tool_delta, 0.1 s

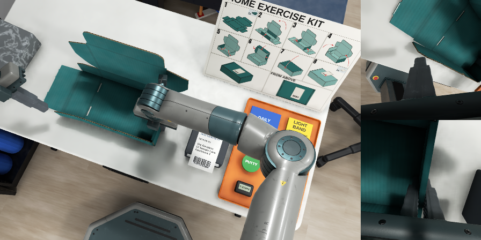R -65 1010 259, 0 100 0, 94 0 -33, 9. L -416 918 296, 44 89 -15, 83 -33 45, 0. Base. Camera 1767, 0 96 27, 100 0 0

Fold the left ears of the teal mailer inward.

R500500501500500500491 L476485534510508520500 B500500500
